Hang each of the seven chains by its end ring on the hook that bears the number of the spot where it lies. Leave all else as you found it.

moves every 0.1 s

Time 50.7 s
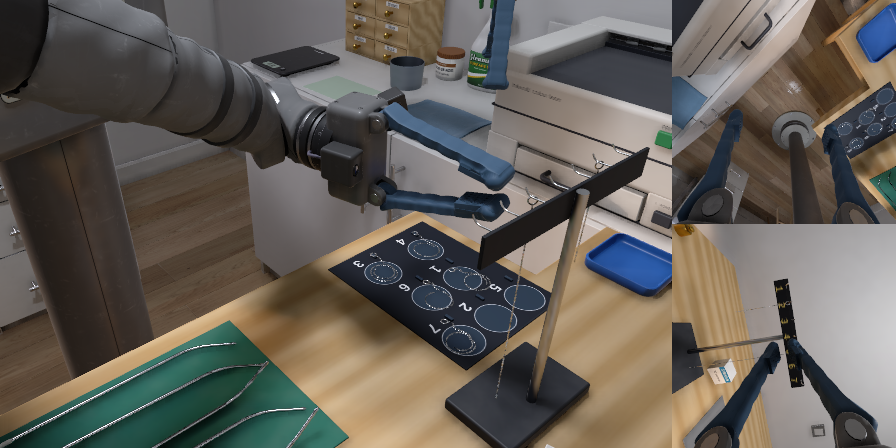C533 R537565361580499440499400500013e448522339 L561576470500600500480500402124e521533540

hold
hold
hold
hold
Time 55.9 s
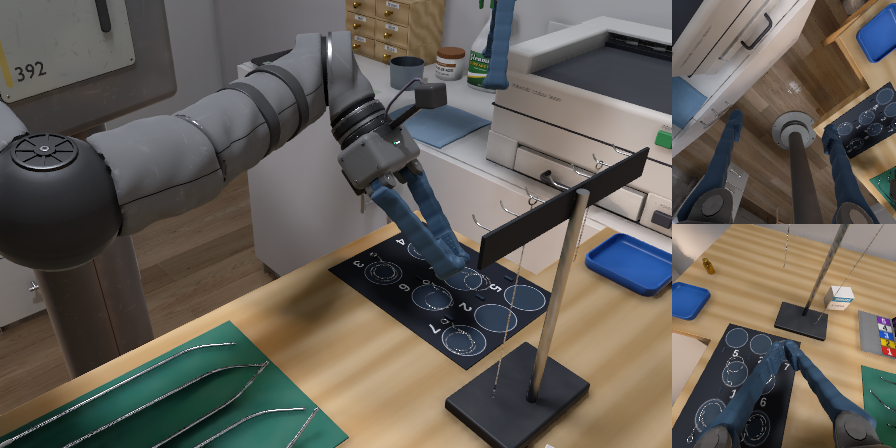C533 R534601381554569451452477415002e450557345 L561576470500600500480500402124e521533540

R502528502521508495500e488517490
R502527502520508496500
R502525501520508496500
R502522500520508496500
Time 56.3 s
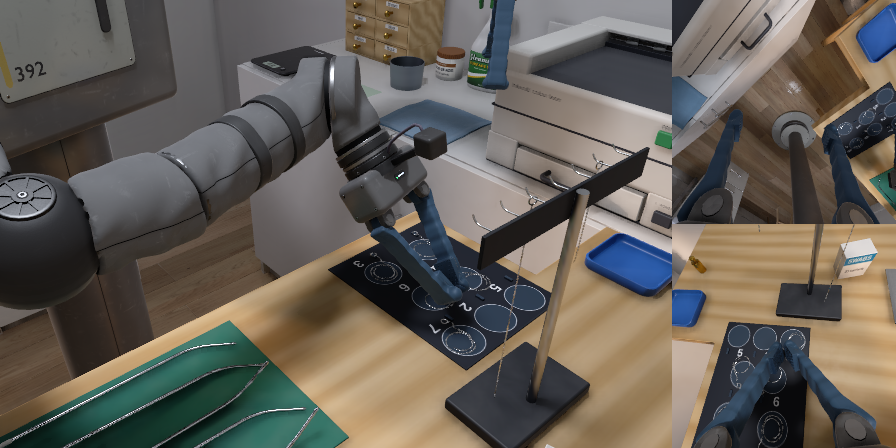C533 R535612382553578465441504419002e446564342 L561576470500600500480500402124e521533540

R502516500518507496500
R501511500514505497500
R500505500509503498500
hold
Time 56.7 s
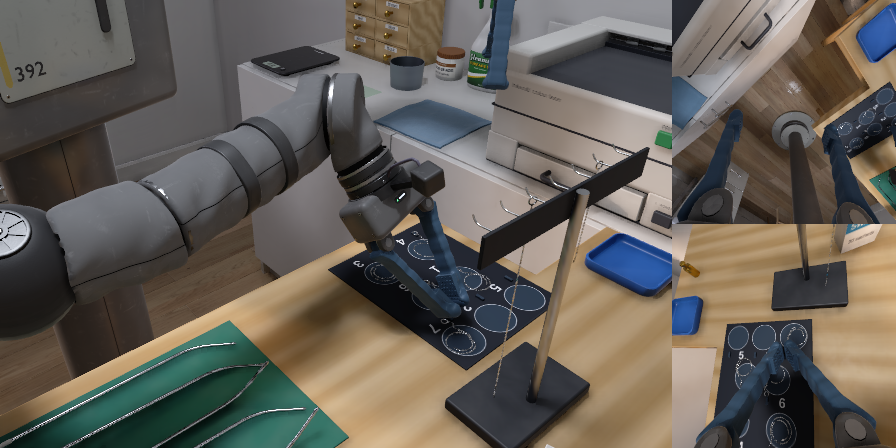C533 R535615382553581475437518425002e442568339 L561576470500600500480500402124e521533540

R500500500
hold
hold
hold
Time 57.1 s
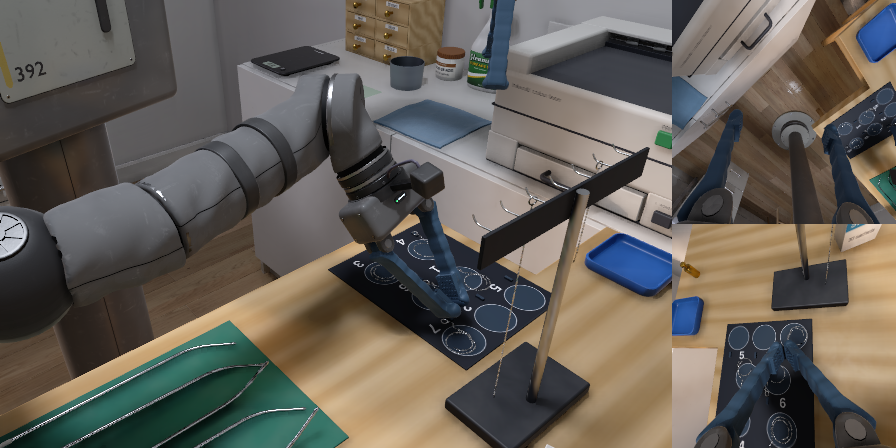C533 R535615382553581475437519425002e442568339 L561576470500600500480500402124e521533540

R503505502501500498500
R505508503502500497500
R505510503
R503507502
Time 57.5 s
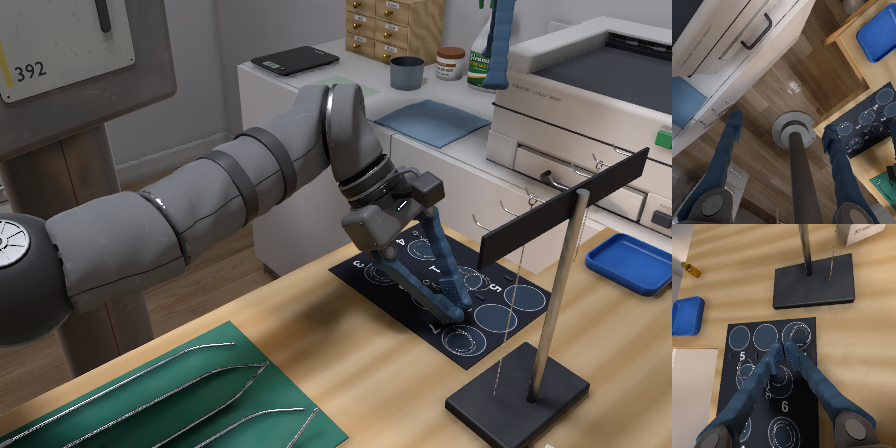C533 R537618382555580476437522425002e441570339 L561576470500600500480500402124e521533540

R501505501
R499503500
R497502500
R495502500
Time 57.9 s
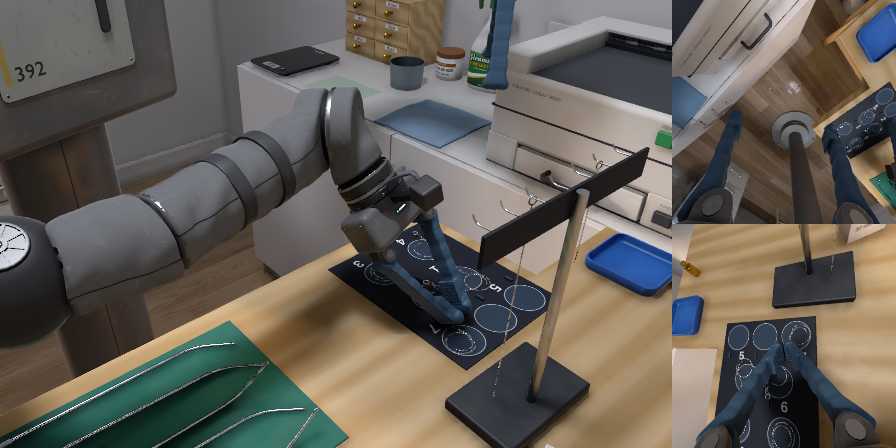C533 R536618382555580477437522425002e441571339 L561576470500600500480500402124e521533540

R493502501
R492502501
R492502501
R492502501
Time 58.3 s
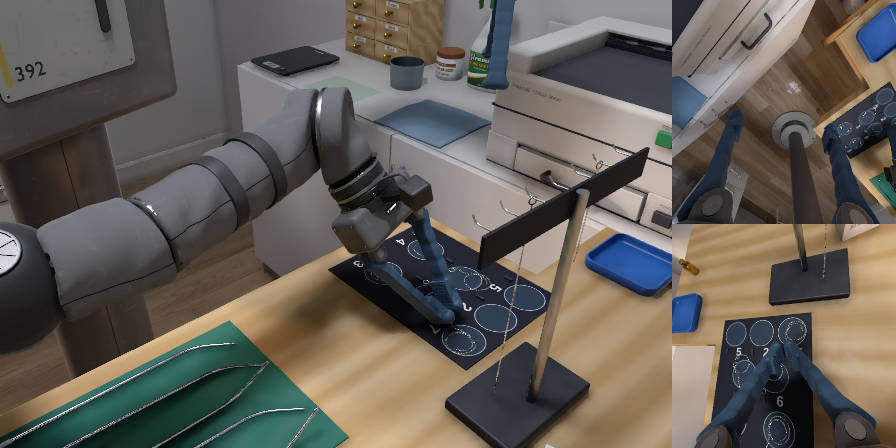C533 R534618383556580477437522425002e440571338 L561576470500600500480500402124e521533540

R495499501
R497495500499500501500
R498492498494500505500
R498490497489500509500
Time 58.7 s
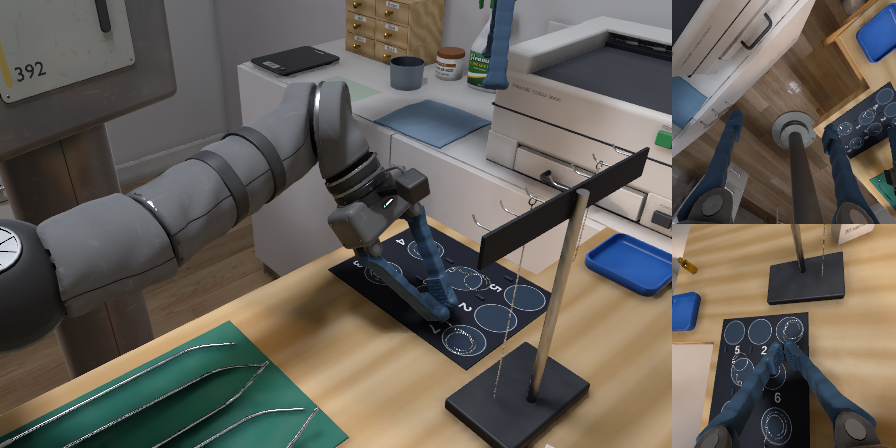C533 R532617382553581474437517424002e440571338 L561576470500600500480500402124e521533540

R498493498490500508500
R499496499
L500500500
R500500500500500501500
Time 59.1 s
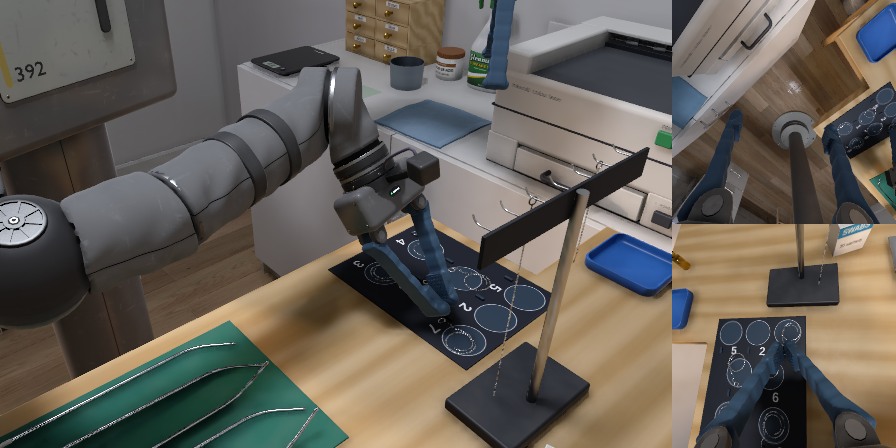C533 R532615382549581468436508424002e444568341 L561576470500600500480500402124e521533540

hold
hold
hold
hold
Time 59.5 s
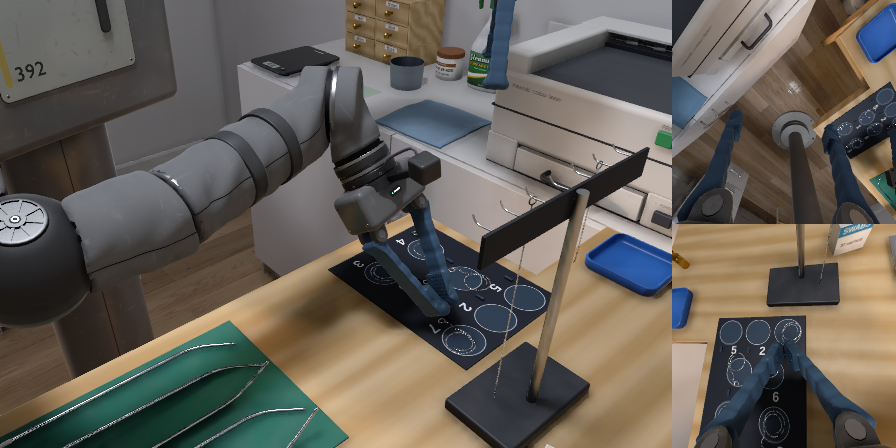C533 R532615382548582468436508424002e444567342 L561576470500600500480500402124e521533540

hold
hold
hold
hold
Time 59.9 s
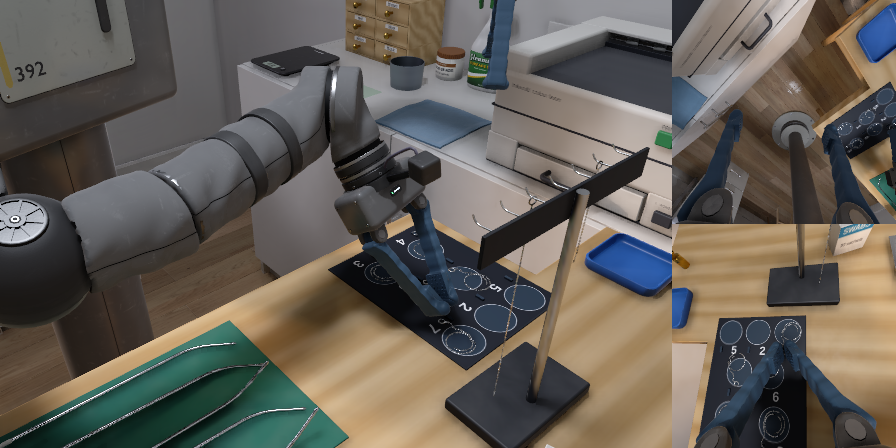C533 R532615382548582468436508424002e444567342 L561576470500600500480500402124e521533540

hold
hold
R508501501506500495500
R514503501511500490500e488508489
R513505500510500491500
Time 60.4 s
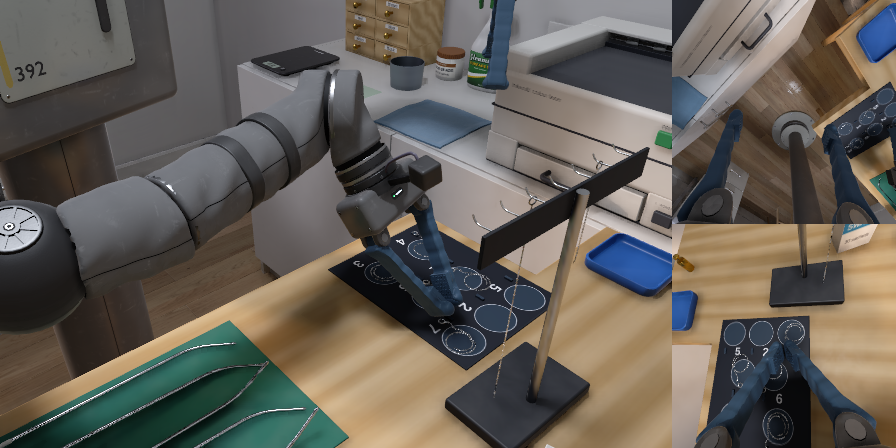C533 R534616382552581473436515424002e442569340 L561576470500600500480500402124e521533540

R507506500506500494500
R502507501
R500507500
hold
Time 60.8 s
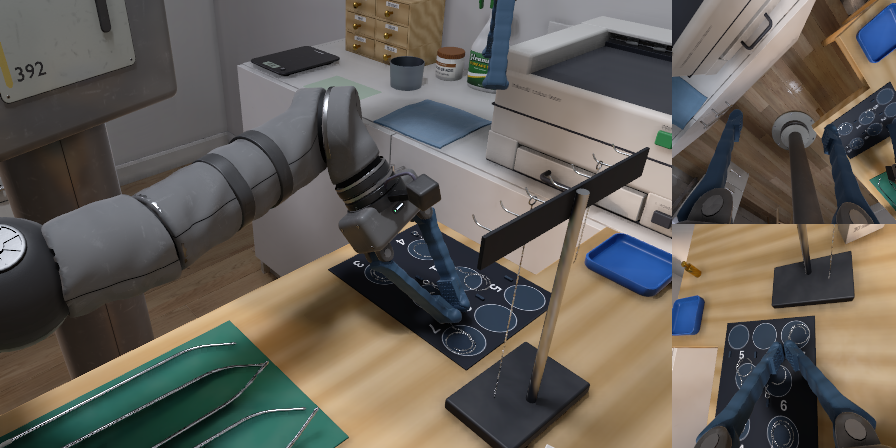C533 R536618382556580477437522425002e440571339 L561576470500600500480500402124e521533540

hold
hold
hold
hold
R499502501
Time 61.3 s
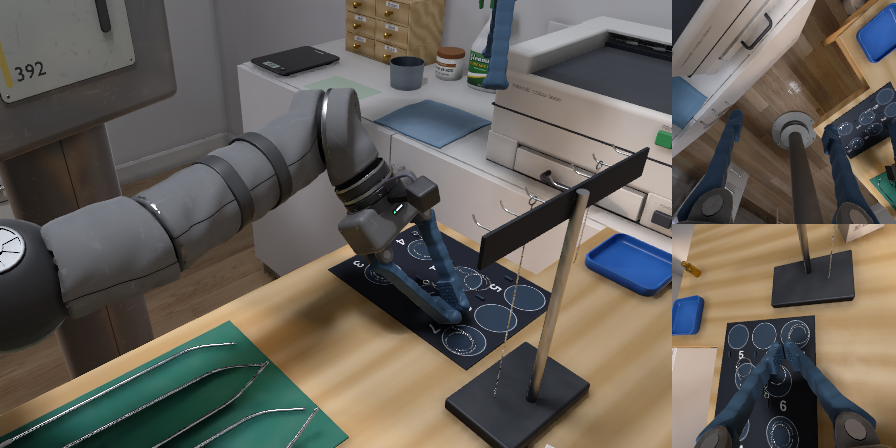C533 R536618382556580477437523425002e440571339 L561576470500600500480500402124e521533540

R498502501
R496502502
R495502502
R494502503
